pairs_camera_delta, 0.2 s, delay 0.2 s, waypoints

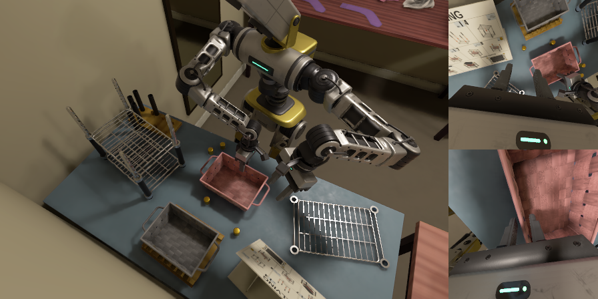R 84 72 1066, -8 69 72, -56 57 -61, 26. L 150 113 715, -37 64 68, -33 -77 55, 44. Base. Camera 986, -2 -57 -82

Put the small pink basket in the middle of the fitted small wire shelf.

R: position x=-1 y=+6 z=+6 rotation rx=-0.4 ry=-0.2 rz=+0.2 | L: position x=-1 y=-1 z=+1 | base forward=+0 left=+0 turn_left=+0.0
